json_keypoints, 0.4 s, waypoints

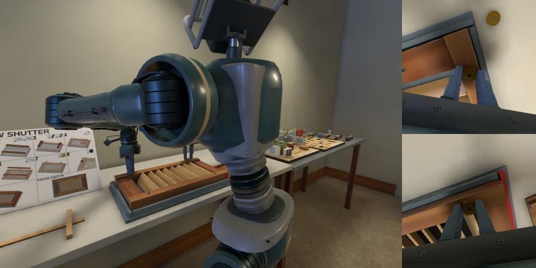R 406 -242 79, 0 0 -100, -41 -91 0, 23. L 493 45 75, 0 0 -100, 67 -75 0, 24. Base. Camera -225 480 388, 59 -78 -19, -80 -60 0
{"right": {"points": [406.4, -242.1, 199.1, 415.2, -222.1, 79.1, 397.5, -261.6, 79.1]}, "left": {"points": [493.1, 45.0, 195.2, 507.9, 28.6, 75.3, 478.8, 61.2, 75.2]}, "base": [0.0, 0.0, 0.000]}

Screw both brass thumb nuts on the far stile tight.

{"right": {"points": [406.2, -241.9, 198.1, 415.4, -239.4, 78.1, 396.2, -244.8, 78.1]}, "left": {"points": [493.8, 45.1, 195.2, 492.7, 35.1, 75.2, 495.1, 54.9, 75.2]}, "base": [-0.1, -0.1, 0.000]}
